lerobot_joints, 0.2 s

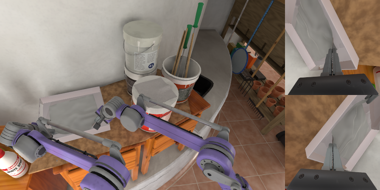R joints -49 46 95 -1 54 85, 501 423 1003, 33 43 -84, 51 67 54, 2. L joints 55 35 104 36 78 15, 453 640 1004, 52 -15 -84, -81 22 -54, 2. Torso joints 317. Camera -32 292 1757, 67 -13 -73, -13 -99 6
{"right_j1.pos": -48.7, "right_j2.pos": 45.8, "right_j3.pos": 94.8, "right_j4.pos": -1.4, "right_j5.pos": 53.7, "right_j6.pos": 85.3, "right_grip.pos": 2, "left_j1.pos": 55.5, "left_j2.pos": 35.2, "left_j3.pos": 104.0, "left_j4.pos": 36.4, "left_j5.pos": 77.5, "left_j6.pos": 14.7, "left_grip.pos": 2, "t1.pos": 317.3}

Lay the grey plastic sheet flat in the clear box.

{"right_j1.pos": -48.7, "right_j2.pos": 45.8, "right_j3.pos": 94.8, "right_j4.pos": -1.4, "right_j5.pos": 53.7, "right_j6.pos": 85.3, "right_grip.pos": 32, "left_j1.pos": 55.5, "left_j2.pos": 35.2, "left_j3.pos": 104.0, "left_j4.pos": 36.4, "left_j5.pos": 77.5, "left_j6.pos": 14.7, "left_grip.pos": 29, "t1.pos": 317.3}
